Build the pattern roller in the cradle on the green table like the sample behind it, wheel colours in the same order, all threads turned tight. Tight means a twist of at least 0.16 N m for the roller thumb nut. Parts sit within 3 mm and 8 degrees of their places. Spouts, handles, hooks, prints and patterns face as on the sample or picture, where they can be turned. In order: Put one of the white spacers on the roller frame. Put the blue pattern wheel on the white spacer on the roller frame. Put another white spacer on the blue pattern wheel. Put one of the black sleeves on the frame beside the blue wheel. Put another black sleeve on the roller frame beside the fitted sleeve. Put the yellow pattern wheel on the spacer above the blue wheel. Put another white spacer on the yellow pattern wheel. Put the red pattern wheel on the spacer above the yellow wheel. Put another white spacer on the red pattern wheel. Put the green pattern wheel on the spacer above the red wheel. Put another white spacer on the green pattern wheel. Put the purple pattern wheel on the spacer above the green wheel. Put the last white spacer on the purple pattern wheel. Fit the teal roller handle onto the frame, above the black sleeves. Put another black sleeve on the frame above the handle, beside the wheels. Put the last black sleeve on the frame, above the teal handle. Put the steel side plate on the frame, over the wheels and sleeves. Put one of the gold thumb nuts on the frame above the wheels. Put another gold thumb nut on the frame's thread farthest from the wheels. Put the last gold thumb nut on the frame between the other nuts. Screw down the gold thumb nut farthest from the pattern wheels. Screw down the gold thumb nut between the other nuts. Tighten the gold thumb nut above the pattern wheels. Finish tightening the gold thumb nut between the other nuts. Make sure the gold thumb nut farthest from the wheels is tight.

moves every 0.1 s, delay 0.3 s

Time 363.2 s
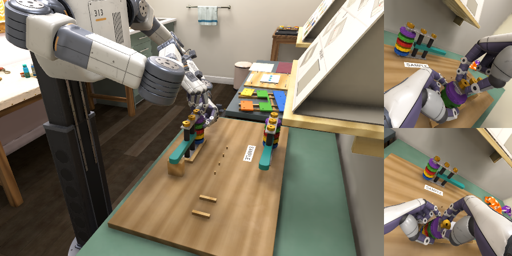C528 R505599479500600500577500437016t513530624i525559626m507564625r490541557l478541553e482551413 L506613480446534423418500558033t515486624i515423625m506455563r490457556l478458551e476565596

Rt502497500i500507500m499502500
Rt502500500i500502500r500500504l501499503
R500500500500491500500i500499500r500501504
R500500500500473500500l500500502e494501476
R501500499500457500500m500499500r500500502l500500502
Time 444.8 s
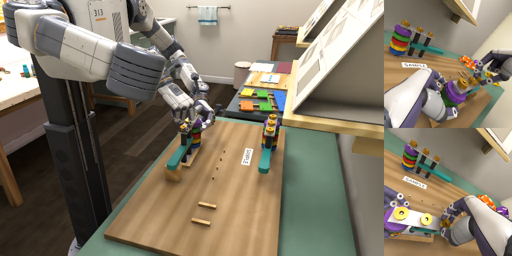C528 R493599448501600500581499441014t517532623i526560626m505562625r490542557l478541551e474536381 L502613473446534423418500558031t515484624i515421625m506455563r490457556l478458551e476569593

Rt500496500i500504500m500504500
Rt501495500i500510500m500508500r500499502l500499502
Rt500495500i500509499m501506500r500500504l500499504
Ri498505500m501503500r500499503l500499503
Rt499499501r500499506l501499505
Ri498499500
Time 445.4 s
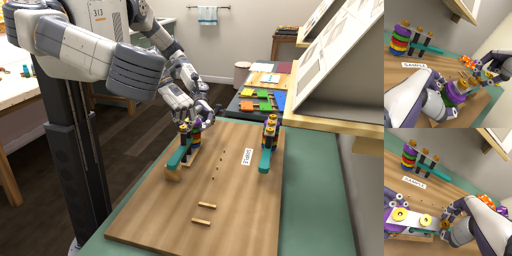C528 R493599448500600500581499441021t516527624i526563626m505565626r490542557l478541551e473536381 L502613473446534423418500558031t515484624i515422625m506455563r490457556l478458551e476569593

Rm501500500r500499505l500499504
Rt499501500l500500502
hold
hold
R500492500e504486502 Lt500488499i501511499
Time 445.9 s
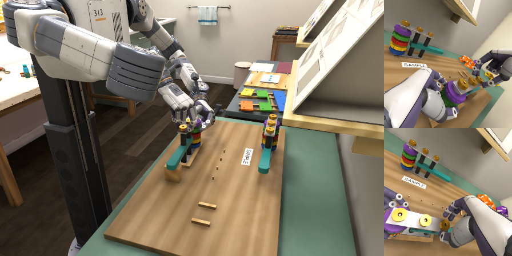C528 R493599448500600500581500441030t516524625i524570625m506569626r490540564l479539558e473536381 L502613473446534423418500558031t515484624i515422625m506455563r490457556l478458551e476569593

R501483499e506472501 Lt501500500i500501500
R503474496e505459498 Lt500502500i500498500
R504473490e499460493 Lt500504500i500496500
R506476481e490469482 Lt499510500i500490500m500501503r500501502l500501501
R509481471e480477473 L500499500t499512500i500488500m500501507r500502506l501503503
